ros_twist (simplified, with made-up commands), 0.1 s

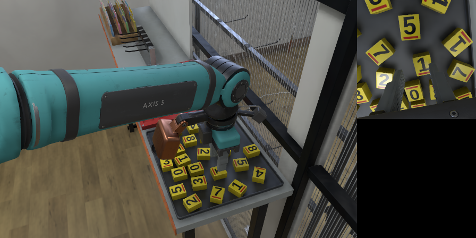R 517 389 52, 0 0 -100, 29 -96 0, 37. Camera 449 -105 606, -3 76 -65, 100 1 -4

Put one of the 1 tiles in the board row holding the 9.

twist: {linear: {x: 0.003, y: -0.013, z: -0.003}, angular: {x: 0.00, y: 0.00, z: 0.00}}
gripper: {position: 0.037}
